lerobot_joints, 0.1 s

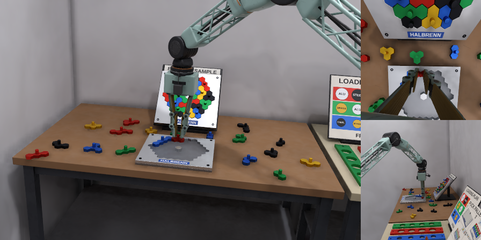R joints -53 53 73 0 54 61, 599 766 49, 0 0 -100, -12 -99 0, 19. Torso joints 93. Base. Camera -828 617 609, 94 10 -34, 12 -99 5
{"j1.pos": -53.4, "j2.pos": 53.1, "j3.pos": 72.7, "j4.pos": 0.0, "j5.pos": 54.4, "j6.pos": 60.5, "grip.pos": 11, "t1.pos": 93.5, "forward.pos": 0.0, "left.pos": 0.0, "turn_left.pos": 0.0}

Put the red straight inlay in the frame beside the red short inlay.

{"j1.pos": -53.4, "j2.pos": 52.2, "j3.pos": 72.1, "j4.pos": 0.0, "j5.pos": 55.8, "j6.pos": 60.5, "grip.pos": 11, "t1.pos": 93.5, "forward.pos": 0.0, "left.pos": 0.2, "turn_left.pos": 0.0}
